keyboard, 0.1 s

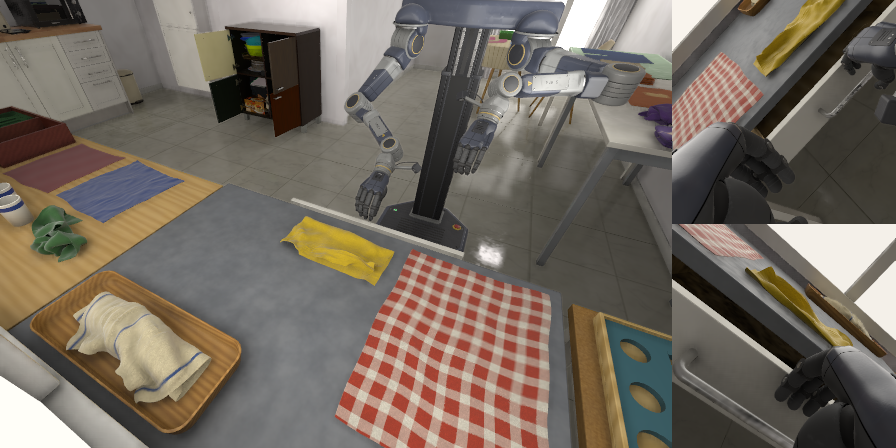R 125 609 786, -18 91 -36, -41 -41 -82, 44, tips 15 18 125, 21 76 126, 4 76 126, -12 77 121, -28 79 109. L 387 451 824, 0 100 0, 66 0 75, 30, tips 15 -24 125, 21 -69 126, 4 -69 125, -12 -70 122, -27 -72 109. Base. Camera 1364, 1 64 77, 100 -1 0

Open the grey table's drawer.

R> f13 s1 x1
